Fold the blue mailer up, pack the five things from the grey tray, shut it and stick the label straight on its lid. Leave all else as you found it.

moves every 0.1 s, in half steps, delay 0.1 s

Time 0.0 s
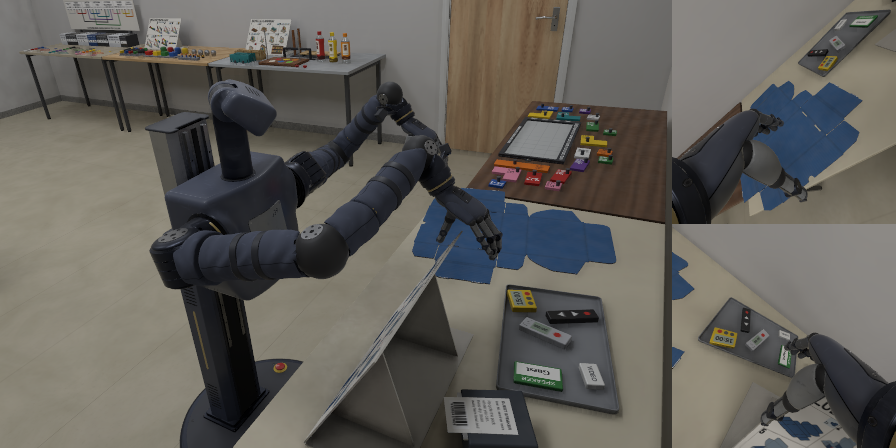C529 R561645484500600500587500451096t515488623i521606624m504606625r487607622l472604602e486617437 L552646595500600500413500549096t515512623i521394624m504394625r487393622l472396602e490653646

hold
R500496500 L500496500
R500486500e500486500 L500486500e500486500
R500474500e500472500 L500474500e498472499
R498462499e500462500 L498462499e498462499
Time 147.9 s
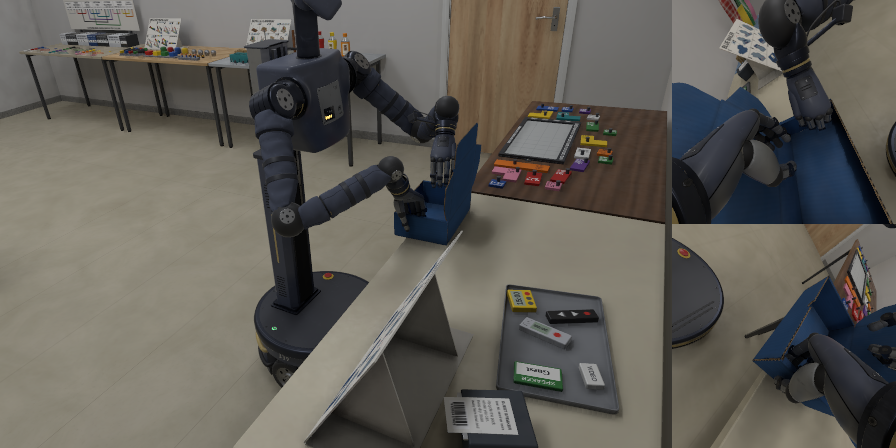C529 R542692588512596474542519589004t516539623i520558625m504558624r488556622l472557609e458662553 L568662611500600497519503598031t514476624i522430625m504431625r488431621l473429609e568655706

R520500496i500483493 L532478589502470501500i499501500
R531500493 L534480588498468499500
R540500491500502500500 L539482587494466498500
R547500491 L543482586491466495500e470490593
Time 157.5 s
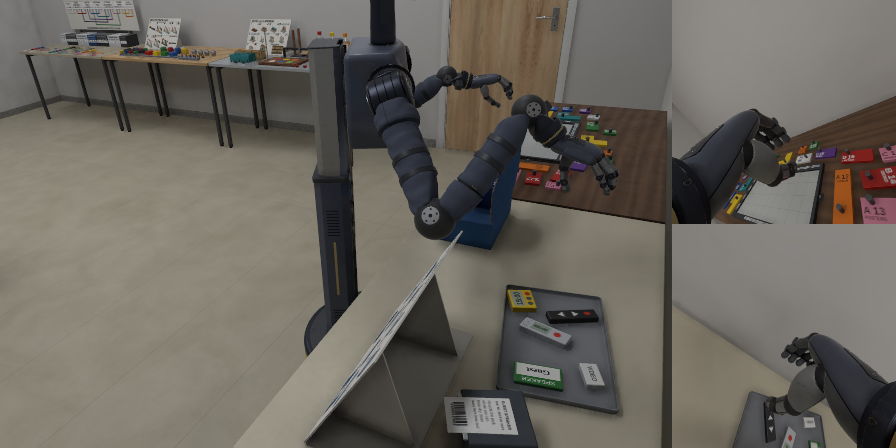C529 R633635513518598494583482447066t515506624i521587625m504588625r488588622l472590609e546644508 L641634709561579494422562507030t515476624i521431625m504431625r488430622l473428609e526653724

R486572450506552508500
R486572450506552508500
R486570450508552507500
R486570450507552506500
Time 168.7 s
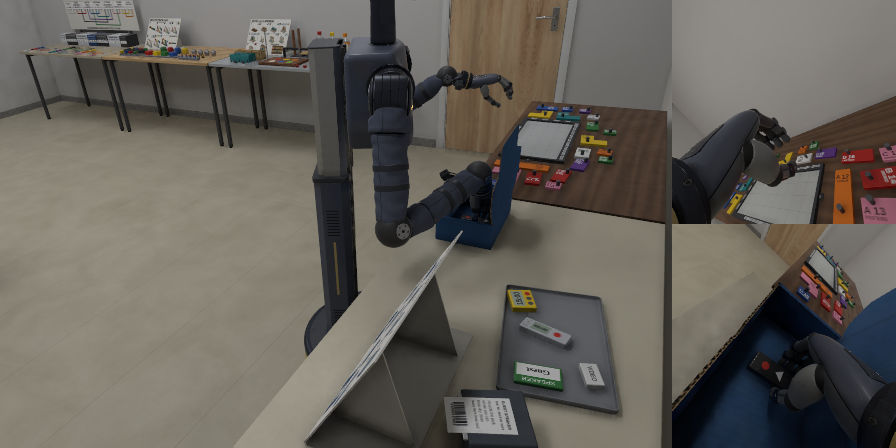C529 R598696603500600500548500588040t515518624i521573626m504573626r487573622l472573610e526664536 L642634709561579494422562507030t515476624i521431625m504431625r488430622l473428609e526653724

hold
hold
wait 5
R498452501e511502505
R494404500e526502504
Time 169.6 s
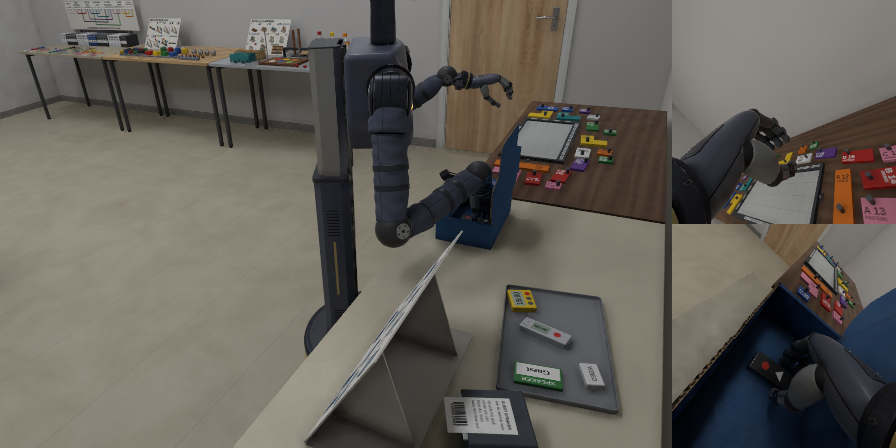C529 R598696603500600500548500588042t515518624i521575626m504575626r487576622l472577609e526664536 L642634709561579494422562507030t515476624i521431625m504431625r488430622l473428609e526653724

R484394485506500495500e515494486
R471408464512500493500e482484463
R453442436522500490500e418464432
R439474413529500486500e361434408
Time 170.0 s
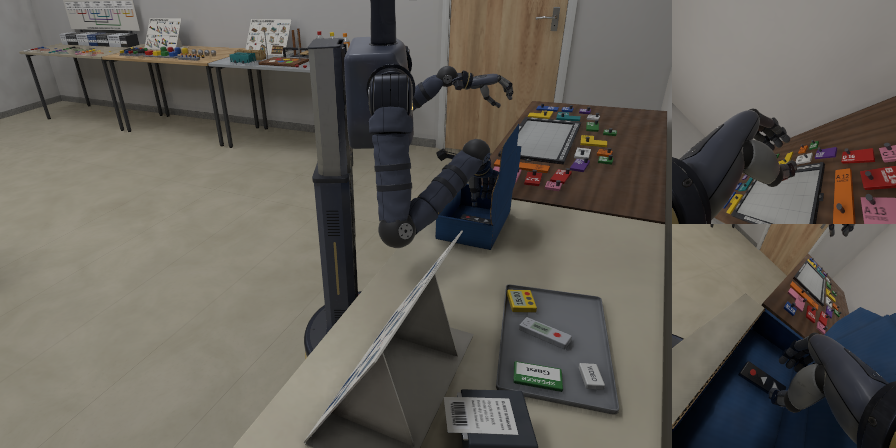C529 R594674598504600507548492588042t515518624i521575626m504575626r487576622l472577609e521660528 L642634709561579494422562507030t515476624i521431625m504431625r488430622l473428609e526653724

R433490403527500487500e348406406
R436496401517500491500t500497500i500504500m500503500r500503500l500503500e367392422
R443498404507498496500t500491500i500510500m500509500r500509500l501507500e394394443 L499502502
R446500402500496500500i500509500e413402463
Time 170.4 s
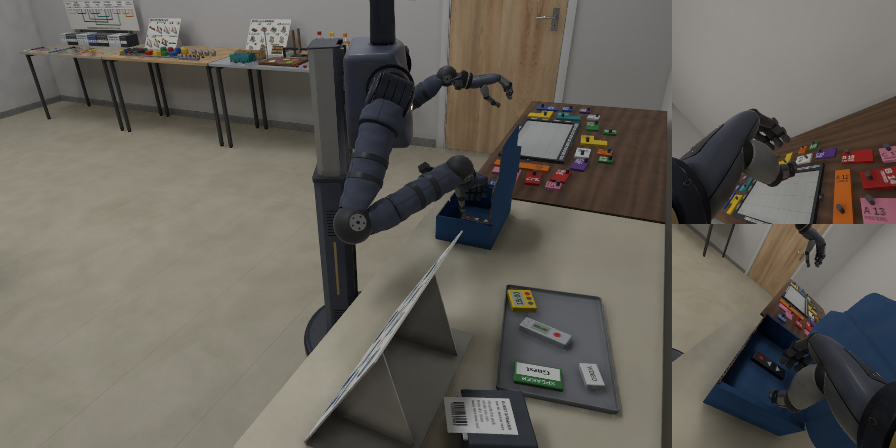C529 R580671578513596523546474585045t515517624i521577626m504577626r487578622l472579610e492639511 L641634708561579494422562507030t515476624i521431625m504431625r488430622l473428609e526653724

R446500400496496501500l501505500e424414483
R449500399493496502500l500503500e434438503
R465500395488496507500e461474513 L501498498
R488500394484494510500e497490497
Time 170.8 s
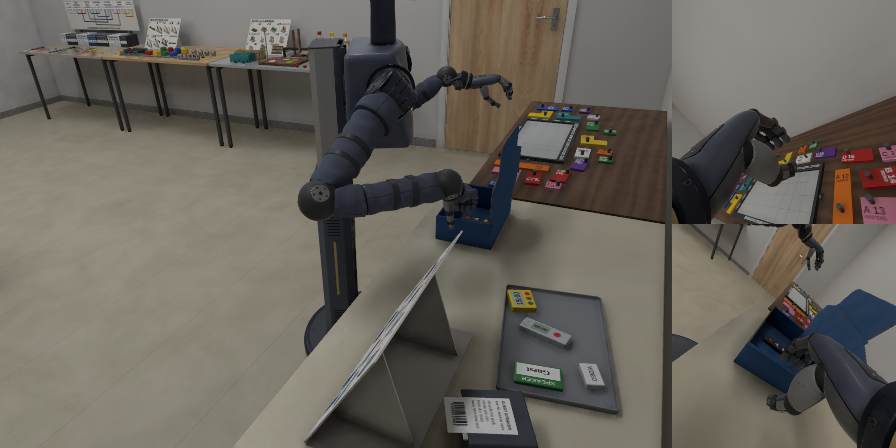C529 R569671557511597521543477587060t515509624i521584626m504584626r487585622l473586609e479626511 L641634709561579494422562507030t515476624i521431625m504431625r488430622l473428609e526654724

R524502399480496511500e539486460
R554502403476502511500 L502502501
R567500409480524511500
R567498416486548506500
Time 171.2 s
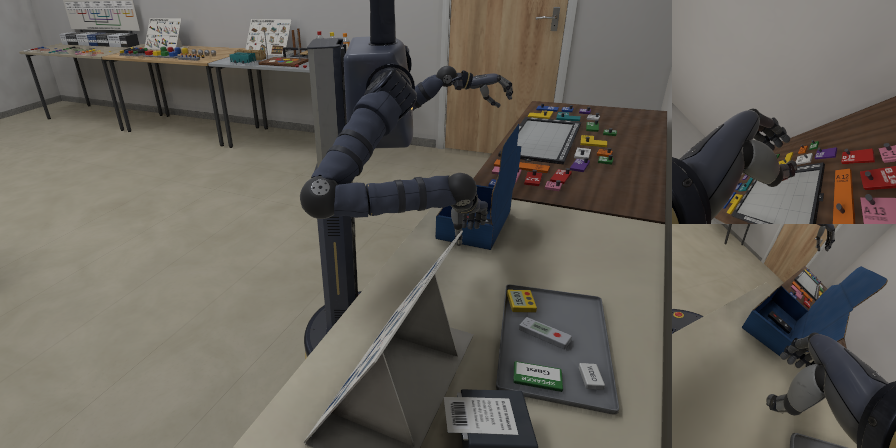C529 R574671537504600508543491590060t515509624i521584626m504584626r487585622l473587609e486624504 L641634709561579494422562507030t515476624i521431625m504431625r488430622l473428609e526653724

R560498426494566500500
R551498434499576496500
R548498439502582494500
R546498443502584494500
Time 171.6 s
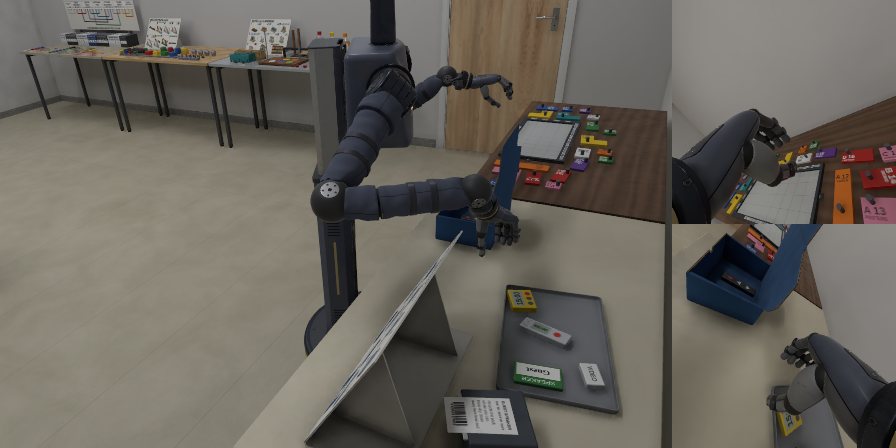C529 R588671519504600501583496556060t515509624i521584626m504584626r487585622l473587609e489628504 L641634709561579494422562507030t515476624i521431625m504431625r488430622l473428609e526653724

R543500446502582494500
R539500447500582494500 L500500500
R532502449502584494500
R528506450502584494500e535576550
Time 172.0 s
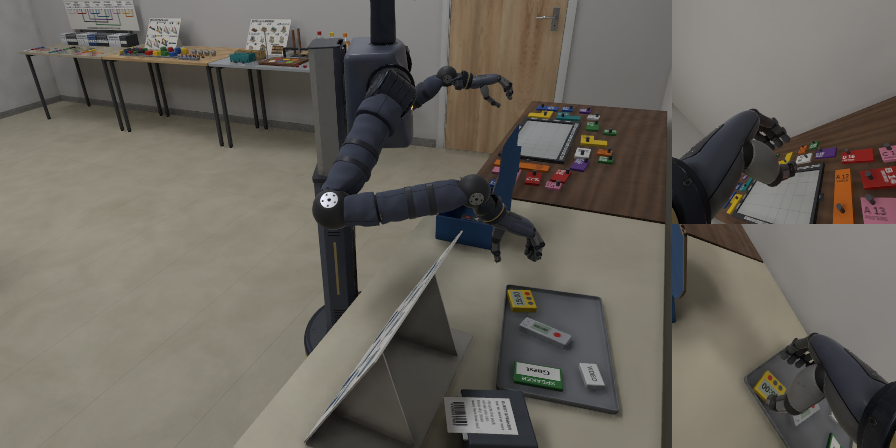C529 R596671508507600499600493505060t515509624i521584626m504584626r487585622l473587609e490634509 L642634709561579494422562507030t515476624i521431625m504431625r488430622l473428609e526653724

R523508452503582497500e549576552
R518508455502582499500
R511510455502582501500
R507512454504584501500
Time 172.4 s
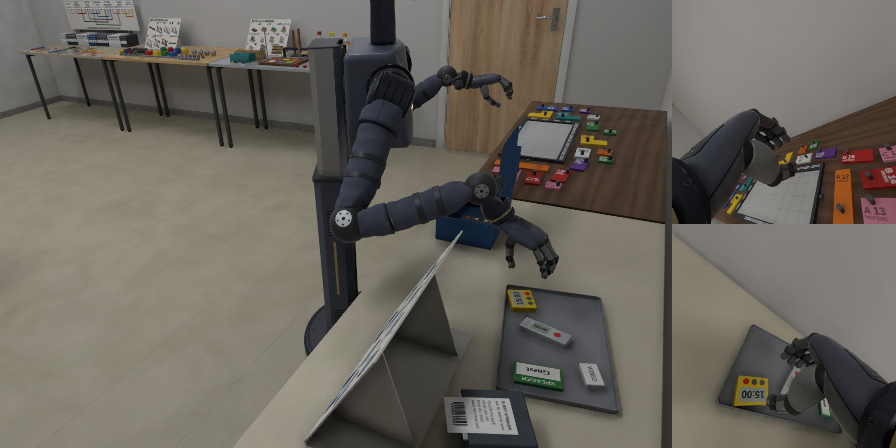C529 R602672496508600496579491440060t515509624i521584626m504584626r487585622l473587609e504653521 L642634709561579494422562507030t515476624i521431625m504431625r488430622l473428609e526653724

R505512456504584501500
R504512457503582503500
R504512457503582503500
R505514456504582501500e596512514
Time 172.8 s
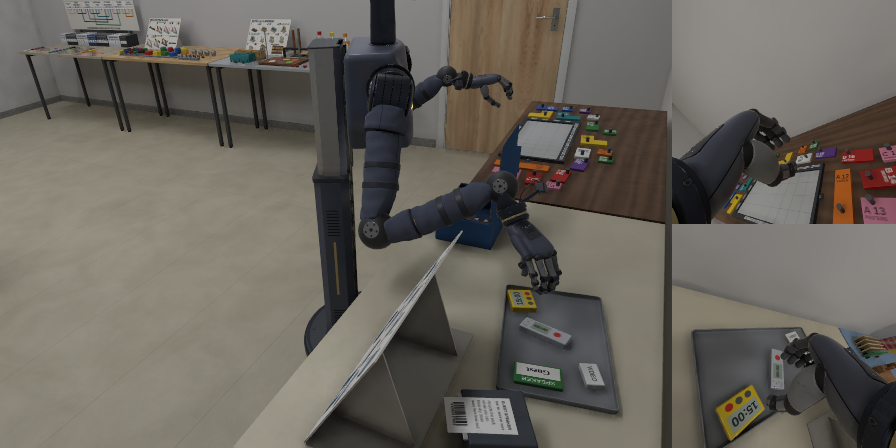C529 R603674486505600496529495405060t515509624i521584626m504584626r487585622l473587609e523660528 L641634709561579494422562507030t515476624i521431625m504431625r488430622l473428609e526653724

R507514456506582502500e598502508
R505512456505582504500e600494507
R504512457503582503500e601486505
R504512459503578503500e599480511
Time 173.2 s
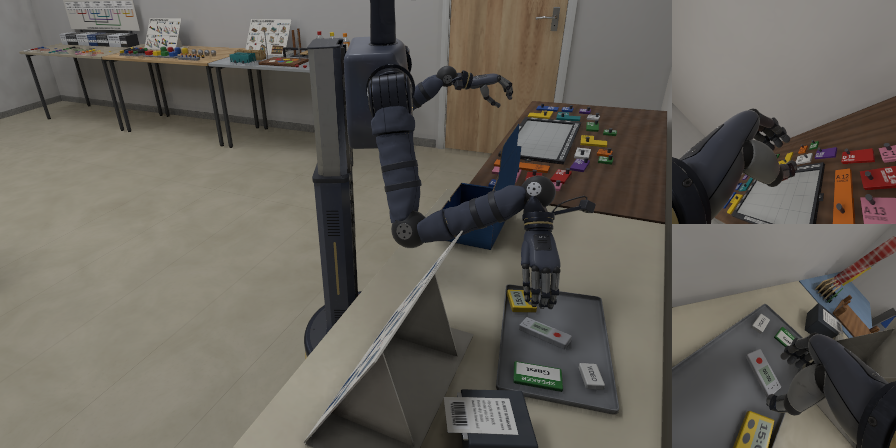C529 R604677476502600498468498405060t515509624i521584626m504584626r487585622l473587609e544659529 L641634709561579494422562507030t515476624i521431625m504431625r488430622l473428609e526654724

R503510470504560501500e587482518
R504506480502540501500e563486519
R500504492501520502500e534492512
hold
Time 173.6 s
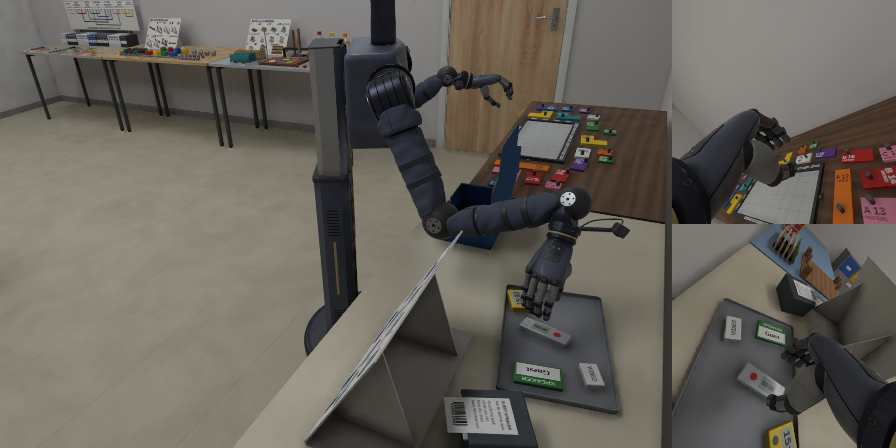C529 R605678470501600500435500424060t515509624i521584626m504584626r487585622l473587609e557656532 L642635709561579494422562507030t515476624i521431625m504431625r488430622l473428609e526654724

R500502500500500500500
hold
R500504500
R499528502e506508523
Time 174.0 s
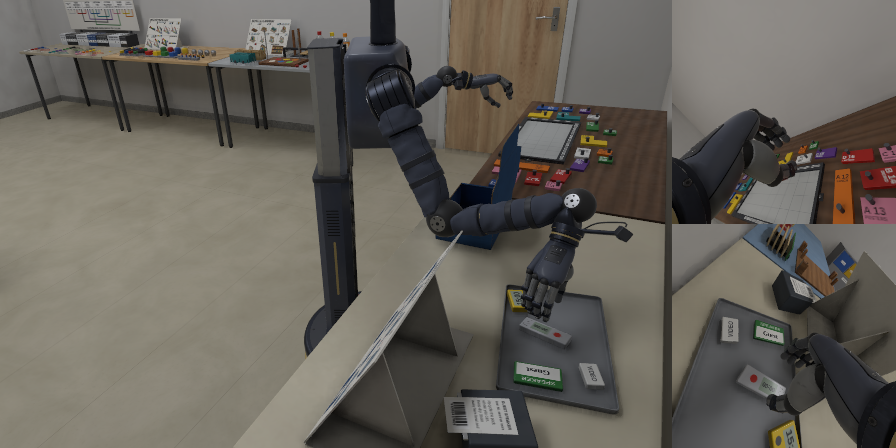C529 R605679470500600500433500426060t515509624i521584626m504584626r487585622l473587609e558656532 L642634709561579494422562507030t515476624i521431625m504431625r488430622l473428609e526653724

R499556502e504514535
R499568502
R498566499
R500552500
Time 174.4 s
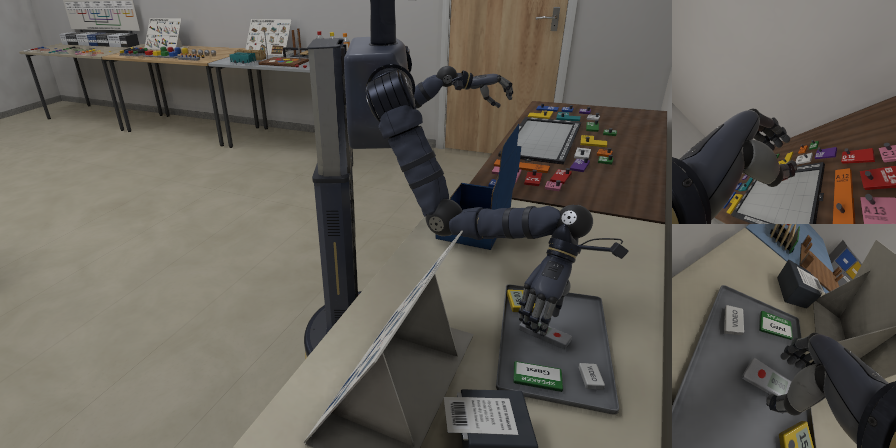C529 R604690470500600500433500426060t515509624i521584626m504584626r487585622l473587609e559658537 L642634709561579494422562507030t515476624i521431625m504431625r488430622l473428609e526654724

R500534500
R499516502
hold
hold
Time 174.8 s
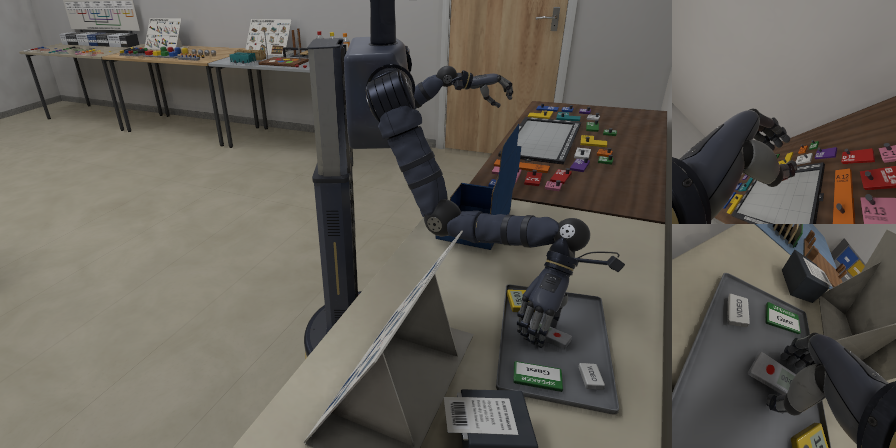C529 R604697470500600500433500426060t515509624i521584626m504584626r487585622l473587609e558659539 L641634709561579494422562507030t515476624i521431625m504431625r488430622l473428609e526654724

Rt500505500i500496500m500496500r500496500l500497500
Rm500495500r500495500l500496500
Rt500505500i500495500m500495500r500495500
Rt500504500i500495500m500495500r500495500l500497500
Rt500504500i500495500m500495500r500495500l500497500
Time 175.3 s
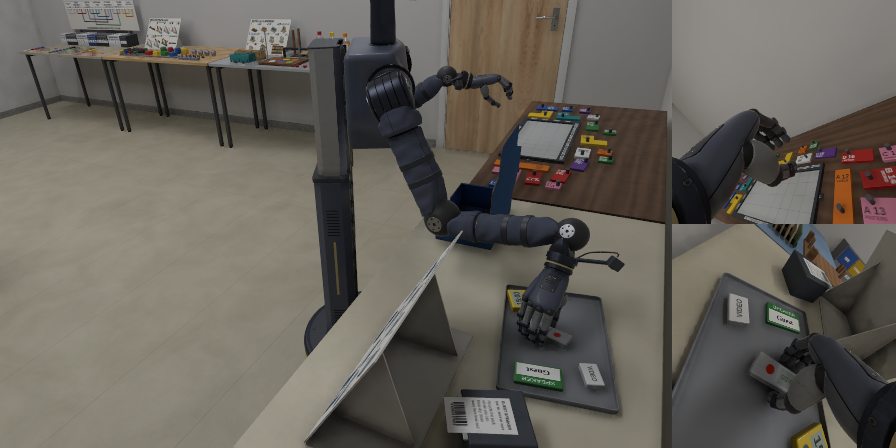C529 R604697470500600500433500426052t515514624i521580626m504580626r487580622l473583610e558659539 L641634709561579494422562507030t515476624i521431625m504431625r488430622l473428609e526654724

Rt499504500i500495500m500495500r500494500l500497500
Rt499504500i500495500m500495500r500494500l500497500
Rt500504500i500494500m500495500r500494500l500497500
Rt500504500i500494500m500495500r500494500l500497500
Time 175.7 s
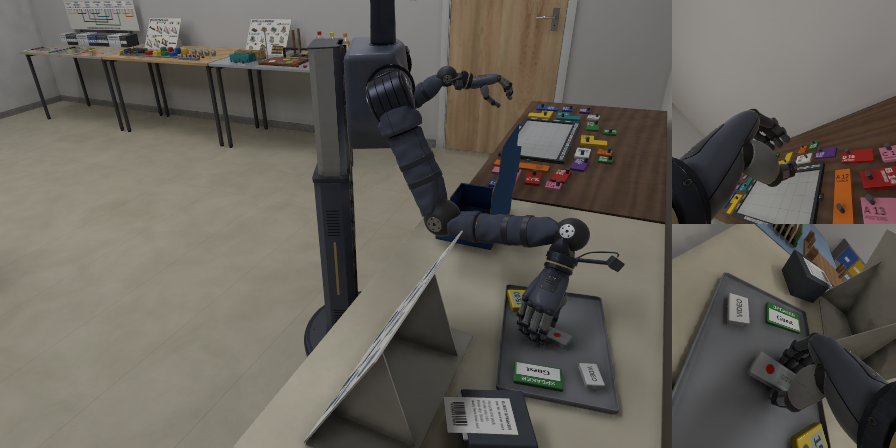C529 R604697470500600500433500426041t515518625i521574626m504575625r488573622l473579610e558659539 L641634709561579494422562507030t515476624i521431625m504431625r488430622l473428609e526654724

Rt500505500i500494500m500495500r500494500l500497500
Rt500500499i500499500m500495500r500499499l500496500
Rm500497500
Rt500510498i500494499m500499499r500498499l500490500
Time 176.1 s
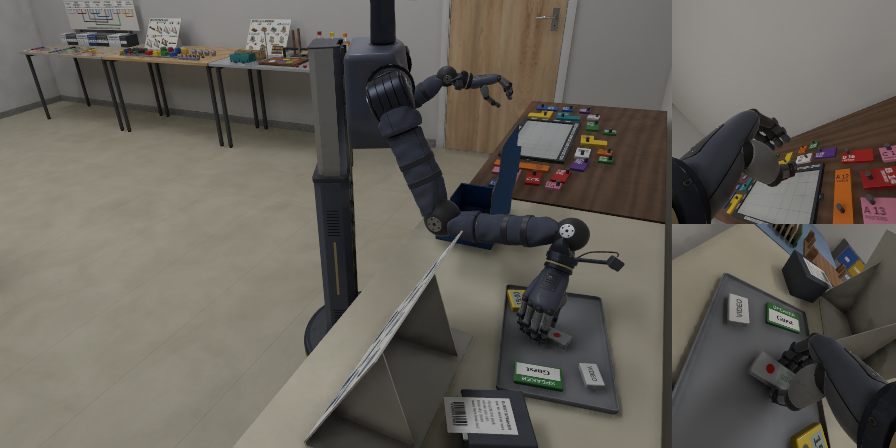C529 R604697470500600500433500426036t515518624i521570626m504569626r487569622l473574610e558659539 L641634709561579494422562507030t515476624i521431625m504431625r488430622l473428609e526654724

Rt501519497i500490498m500498499r500498500
Rt502525495i500487497m500495498
Rt501523495r500497499
Rm500493498
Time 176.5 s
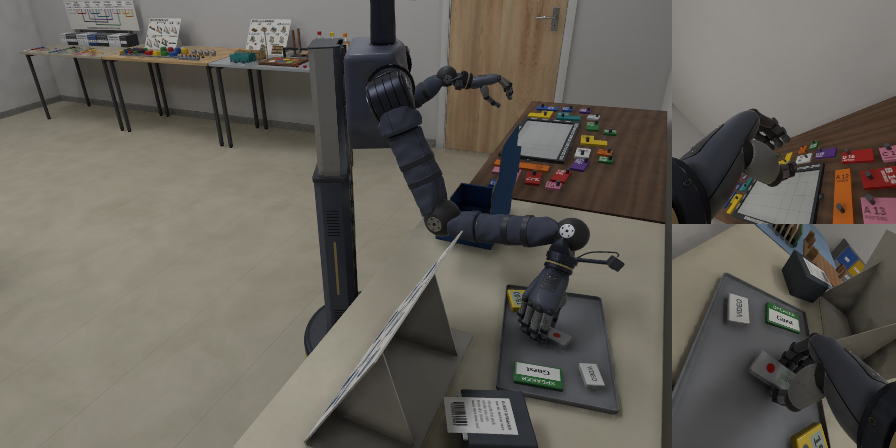C529 R604697470500600500433500426033t516521624i521569626m504569625r487569622l473565610e558659539 L641634709561579494422562507030t515476624i521431625m504431625r488430622l473428609e526654724

Ri500486496
hold
R501494498500498500500
R500454500500486500500
R499414504498470499500
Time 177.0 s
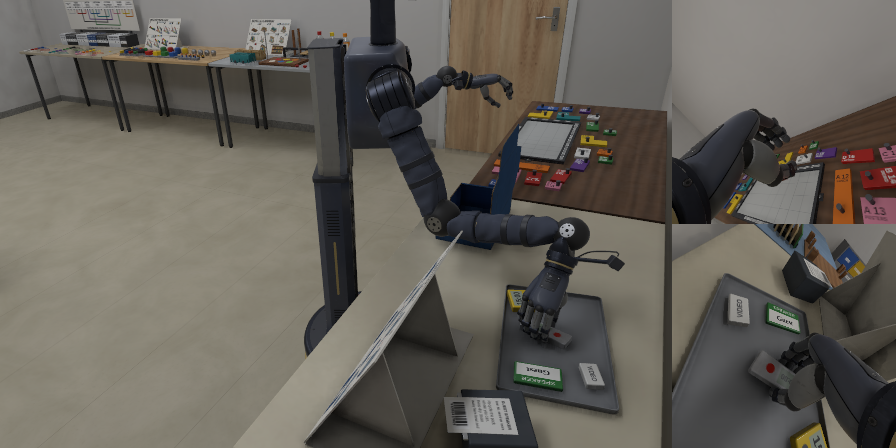C529 R605693470500600500436500423033t516521624i521569626m504569625r487568621l473565610e557659538 L642634709561579494422562507030t515476624i521431625m504431625r488430622l473428609e526654724

R497410518498448499500
R494430534498430499500e429520493
R496456543496422499500e412520494
R495474544496420499500
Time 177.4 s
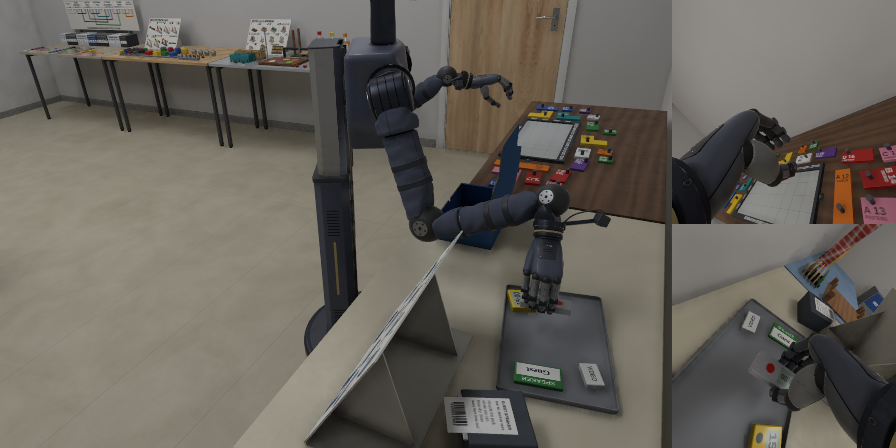C529 R604677476501600497479498402033t516521624i521569626m504569625r487568621l473565610e543663537 L642634709561579494422562507030t515476624i521431625m504431625r488430622l473428609e526653724

R494484546496420499500
R494488548497420497500
R494488548497420497500
R494488546495420496500e407486476
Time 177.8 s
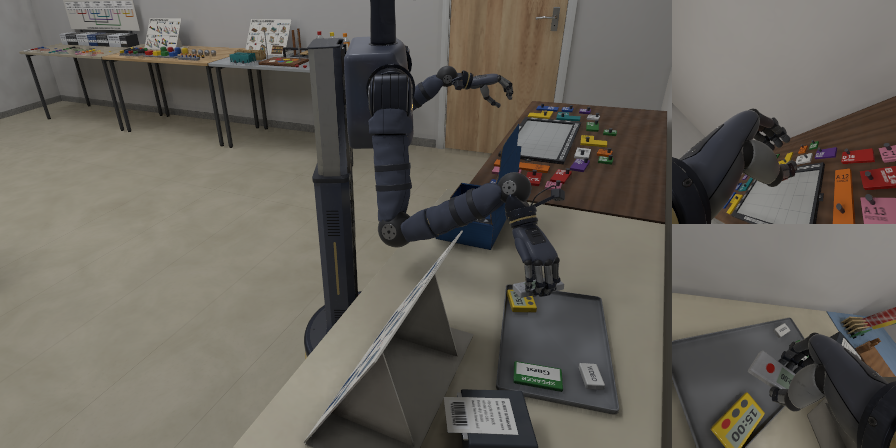C529 R603674487504600496539495408033t516521624i521569626m504569625r487568621l473565610e523664536 L642634709561579494422562507030t515476624i521431625m504431625r488430622l473428609e526653724

R494490546497420497500e409476469
R493490546497420497500e419468465
R491490545497422497500e424460461
R488490547498422499500e432454456
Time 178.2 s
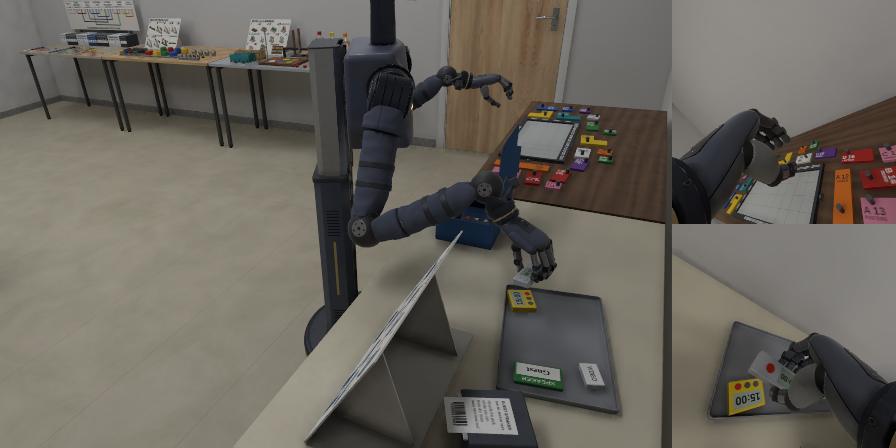C529 R601672498508600495584491447033t516521624i521569626m504569625r487568621l473565610e505657528 L641634709561579494422562507030t515476624i521431625m504431625r488430622l473428609e526654724

R482492547498420499500
R477494548498420501500
R469498547499422504500
R464500550501422504500e467448457
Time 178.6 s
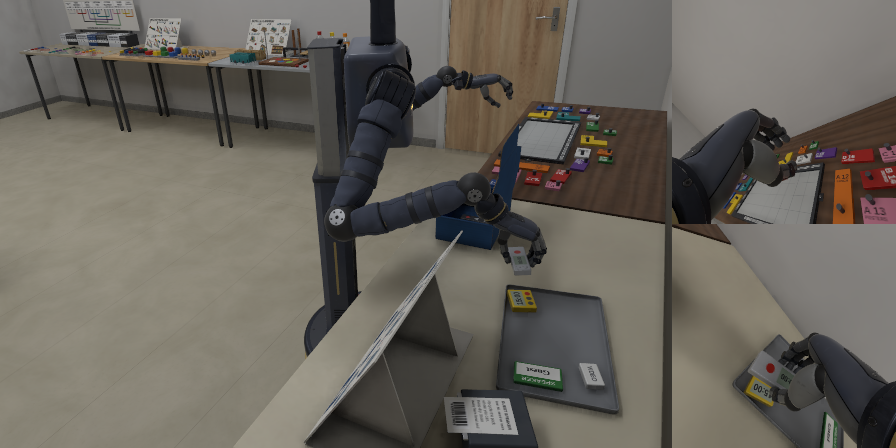C529 R596671509508600498600492505033t516521624i521569626m504569625r487568621l473565610e493645518 L641634709561579494422562507030t515476624i521431625m504431625r488430622l473428609e526653724

R460500551501420504500e478454462
R456500549498420506500e490456464
R456500549498422506500t500523494i499487497m500494498r501497499
R455502553500422506500
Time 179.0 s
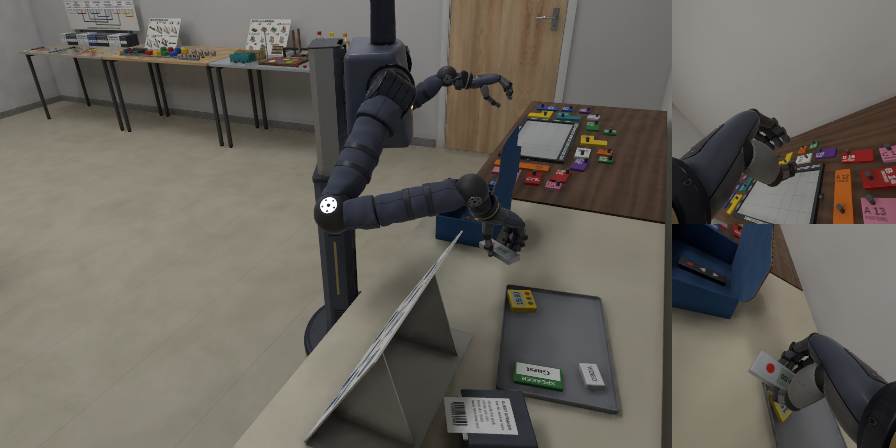C529 R588671519505600499583496555033t516521624i521569626m504569625r487568621l473565610e490638512 L642634709561579494422562507030t515476624i521431625m504431625r488430622l473428609e526653724

R446502561503426505500
R439502571508436500500
R435500579514460494500
R435500583521484492500
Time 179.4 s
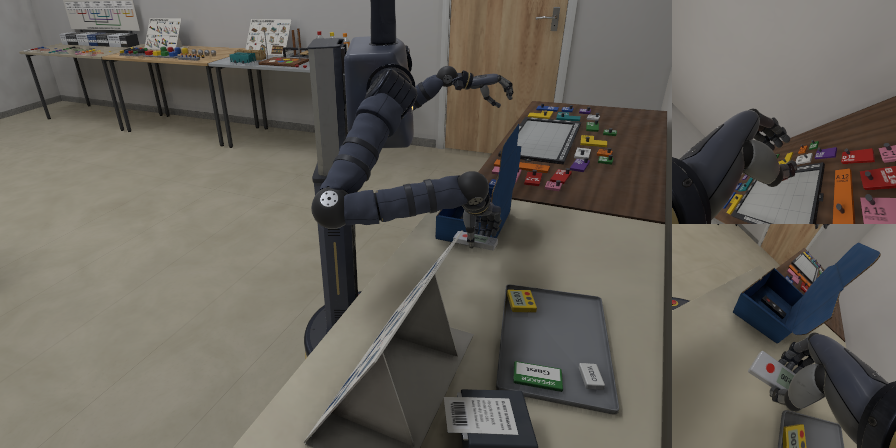C529 R574671537505600506543492590033t515521624i521569626m504569625r488568621l473565610e487632510 L642634709561579494422562507030t515476624i521431625m504431625r488430622l473428609e526653724

R452500590523500492500
R478502596521506492500
R512504598514506494500
R540502596509504497500
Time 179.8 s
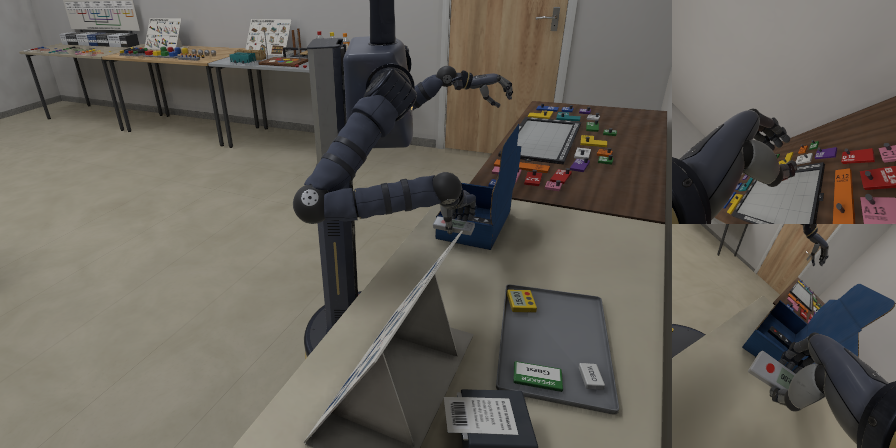C529 R568671555510597520543478587033t515521624i521569626m504569625r488568621l473565610e478635520 L641634709561579494422562507030t515476624i521431625m504431625r488430622l473428609e526653724

R553500593507504498500e557558511
R555500594505506497500e566566522
R555500596e577568529
R557500596498502501500e590570540
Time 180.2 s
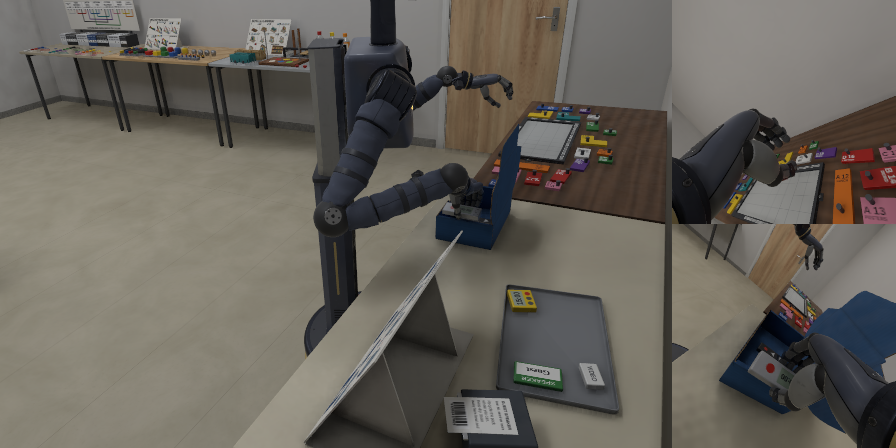C529 R579672576513596523545473585033t515521624i521569626m504569625r488568621l473565610e489647524 L642634709561579494422562507030t515476624i521431625m504431625r488430622l473428609e526654724

R559502595492502506500e610572552
R561504596484502510500e625568565
R561502596480502511500e636556576
R561504596478500510500e633538584
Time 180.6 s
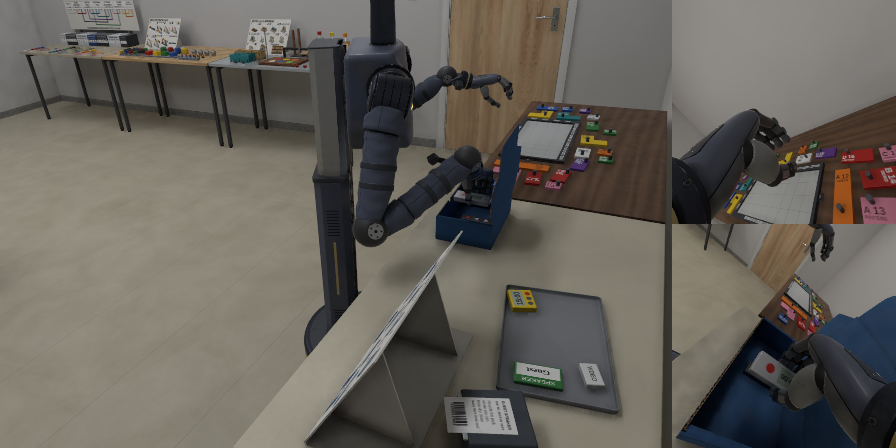C529 R592672597508599515547483586033t515521624i521569626m504569625r488568621l473565610e512662535 L641634709561579494422562507030t515476624i521431625m504431625r488430622l473428609e526654724

R557522588480500511500e613520576
R549544573483500509500e588504539
R534574541490500505500e536498505
R518592510
